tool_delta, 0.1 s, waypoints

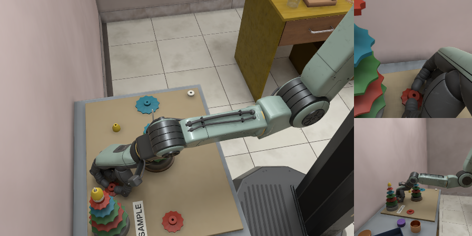R -171 766 361, -15 95 -27, -87 0 48, 7, tips 22 36 129, 24 72 131, 8 52 90, -13 48 79. Camera 782, 0 79 62, 100 0 0

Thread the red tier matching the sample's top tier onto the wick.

R499501501500500501493t501510495i502490494m500499496r500500496
